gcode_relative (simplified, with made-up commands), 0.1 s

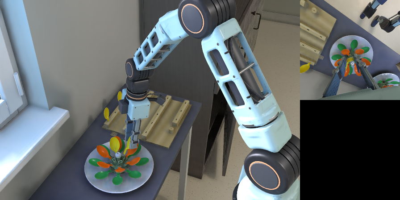R 474 -166 122, 9 10 -99, -73 69 0, 30. Base. Camera 81 586 968, 31 -72 -62, -92 -39 0

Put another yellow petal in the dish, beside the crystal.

G91 G1 X1.5 Y1.6 Z-3.1 A-0.3 B0.6 C0.0 S29.3
